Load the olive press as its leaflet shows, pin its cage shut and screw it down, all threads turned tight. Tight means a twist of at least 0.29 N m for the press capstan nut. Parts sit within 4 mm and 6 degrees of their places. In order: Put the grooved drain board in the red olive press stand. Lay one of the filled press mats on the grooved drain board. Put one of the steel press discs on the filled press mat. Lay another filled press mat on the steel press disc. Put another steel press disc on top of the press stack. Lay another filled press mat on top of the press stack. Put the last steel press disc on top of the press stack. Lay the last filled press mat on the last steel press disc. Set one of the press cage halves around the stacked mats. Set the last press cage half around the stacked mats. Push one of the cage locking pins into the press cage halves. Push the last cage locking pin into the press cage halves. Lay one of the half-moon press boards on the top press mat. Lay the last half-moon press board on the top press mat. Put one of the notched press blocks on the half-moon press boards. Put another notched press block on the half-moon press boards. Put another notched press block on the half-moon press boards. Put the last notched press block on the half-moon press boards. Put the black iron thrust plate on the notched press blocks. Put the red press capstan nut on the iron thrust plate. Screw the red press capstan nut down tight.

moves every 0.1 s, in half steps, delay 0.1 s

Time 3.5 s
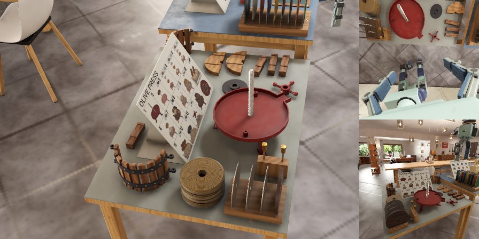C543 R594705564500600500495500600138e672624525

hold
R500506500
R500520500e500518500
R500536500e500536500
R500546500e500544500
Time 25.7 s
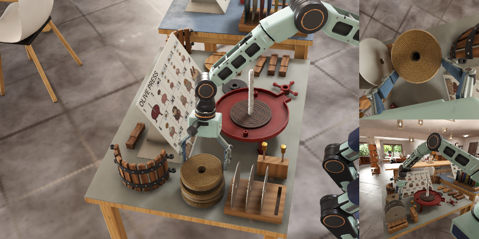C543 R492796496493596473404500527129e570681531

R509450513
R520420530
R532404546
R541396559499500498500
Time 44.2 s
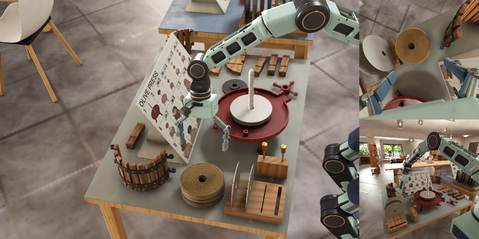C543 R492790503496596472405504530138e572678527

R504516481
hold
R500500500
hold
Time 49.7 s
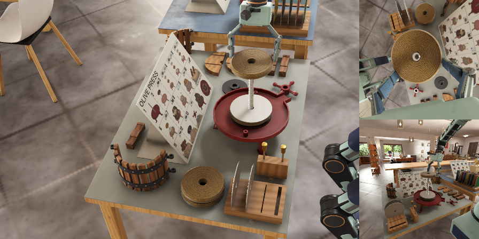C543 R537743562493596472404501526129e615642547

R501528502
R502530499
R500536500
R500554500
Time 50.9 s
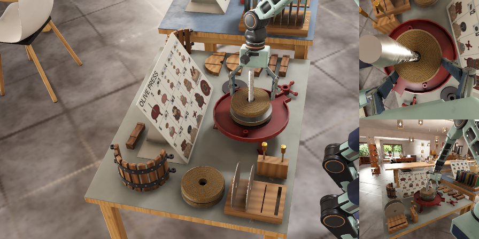C543 R537785562493596472404501527129e595654553

R502518499
R500508500
hold
hold
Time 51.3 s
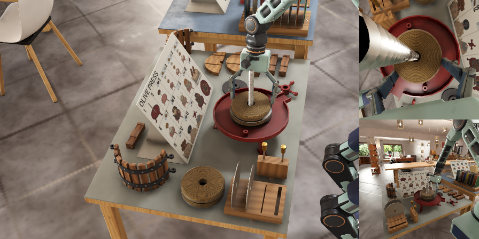C543 R537788562493596472404500527129e594655554

R500498500500500500500
hold
hold
hold
R500500500500500500510
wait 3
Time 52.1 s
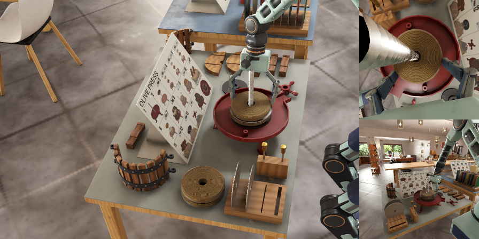C543 R537788562493596472404500527138e595655554

hold
hold
R504482509
R505460514502500499500
R502438499
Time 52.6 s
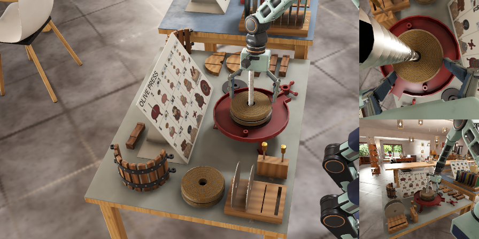C543 R538785563493596472404500527138e597653554

R497428471503500498460
R492432435505500497460
R486442403508500497460
R484460382511500498460
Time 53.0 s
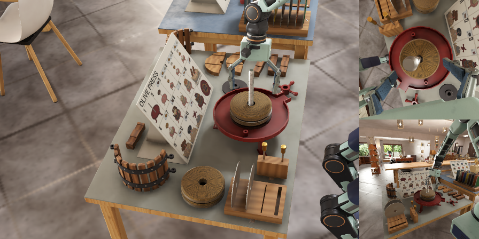C543 R537771554494597476404501527124e606646545

R483474373512498496460
R483484369511498495460
R483490369509500496460e495504440
R483496369509500496460
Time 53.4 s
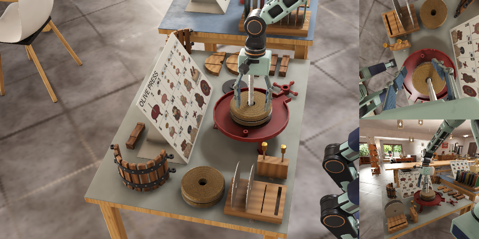C543 R533765527497599484404501526067e607645532

R483502369511500498470
R482506372511500498500
R484508370511500498500
R485512372511500498500
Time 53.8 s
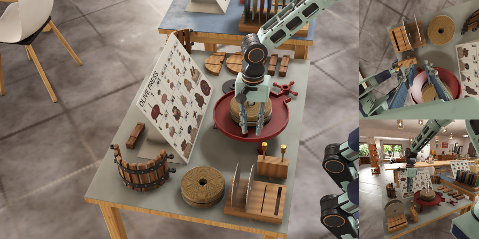C543 R530766498499600493404501526030e602650518

R486518384509500499500
R487520414506500498500
R493520447e486528461
R496512476e495512479
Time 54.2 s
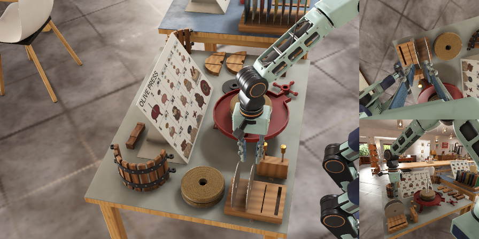C543 R527770476501600500404501526030e597658506

R500504493e499502496
hold
R501500502500500500500
hold
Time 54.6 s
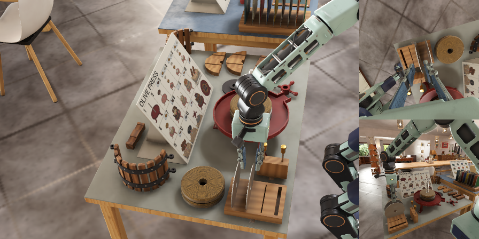C543 R527771474501600500404501526030e597658505

hold
hold
R500518500
R500538500499500503500
R500550500
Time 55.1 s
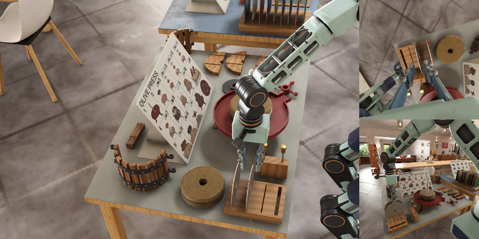C543 R527775474501600500404501526030e596659505

R500546500
R500540500
R501534502
R500520500
